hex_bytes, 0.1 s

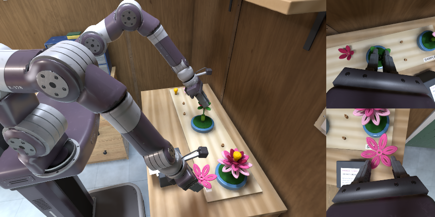R 72 568 319, 44 87 20, 40 0 -91, 57. L 176 535 686, 55 83 -14, -25 1 -97, 18. Base. Camera 699, -3 63 77, 100 5 0

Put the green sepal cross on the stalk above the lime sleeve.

80080080080080080074D7FA806818800800800DEB800800800
